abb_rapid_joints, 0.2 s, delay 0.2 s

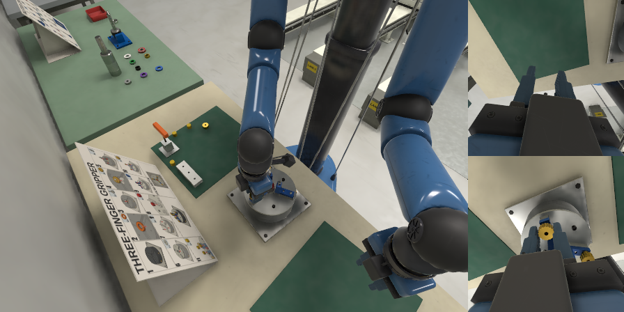R joints -38 30 58 0 -88 56, 494 115 131, 0 0 -100, -30 -95 0, 25. L joints 27 19 93 0 -111 -56, 489 426 223, 0 0 -100, -48 -88 0, 35. Torso joints 834. Base. Camera 730 320 763, -37 -44 -82, -72 69 -5
T_ROB_R: MoveAbsJ [-38.4,30.1,57.8,0.3,-88.1,56.2], vmax, fine, tool0;
T_ROB_R: g_MoveTo 24.7;
T_ROB_L: MoveAbsJ [27.3,18.6,92.6,0.1,-111.2,-56.1], vmax, fine, tool0;
T_ROB_L: g_MoveTo 34.5;
Set_torso [833.9];
Set_base [0.0,0.0,0.0];

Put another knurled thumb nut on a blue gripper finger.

T_ROB_R: MoveAbsJ [-38.4,30.3,57.7,0.0,-88.1,106.9], vmax, fine, tool0;
T_ROB_R: g_MoveTo 14.8;
T_ROB_L: MoveAbsJ [27.2,18.6,92.5,0.1,-111.2,-56.0], vmax, fine, tool0;
Set_base [0.0,-0.1,0.0];
